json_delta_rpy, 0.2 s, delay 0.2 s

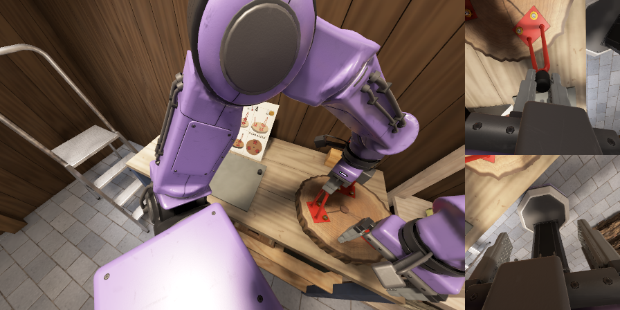R 357 -44 278, 0 0 -100, 0 -100 0, 94. L 465 110 256, 0 0 -100, -99 -16 0, 21. Base. Head 58 49. Camera 92 66 665, 35 56 -75, 85 -53 0

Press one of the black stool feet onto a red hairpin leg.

{"left": {"position": {"x": -0.1, "y": 0.0, "z": -6.0}, "grip": 0.00}}
